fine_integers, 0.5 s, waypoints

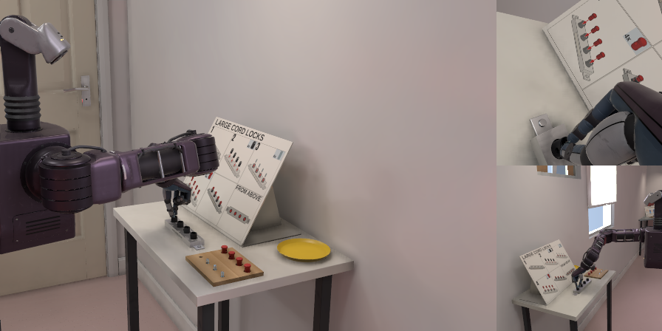R 500 181 44, 0 0 -100, 94 34 0, 0, tips 14 29 105, 14 44 106, 5 36 59, -8 35 53, -18 34 48. Base. Camera -300 -1129 583, 61 75 -25, 78 -63 2
50026,18135,4384,18021,25713,-42,0,1360,2947,10454,1373,4449,10577,521,3637,5943,-826,3453,5252,-1828,3365,4795,0,0,0

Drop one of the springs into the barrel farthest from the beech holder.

50028,18127,4385,18016,25713,-25,1546,1333,1877,10395,1233,5924,10527,520,3637,6092,-826,3453,5353,-1811,3364,4791,10,4,0
